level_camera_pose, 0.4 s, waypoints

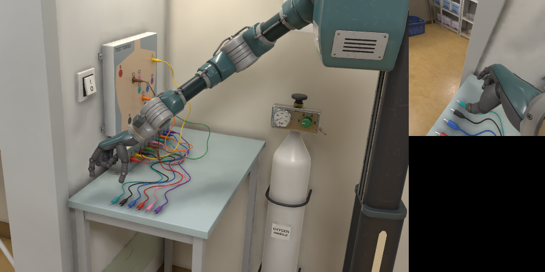R -247 582 1184, -14 94 -32, -98 -8 20, 48, tips 15 4 124, 15 90 125, 6 44 74, -10 40 66, -21 39 59. Base. Camera 656, 2 36 93, 100 -4 0
R438646546486594468402492520048t500500500i500500500m500500500r500500500l500500500 B500500500

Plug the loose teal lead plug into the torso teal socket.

R438650546486594468402492520048t500501500l501500500
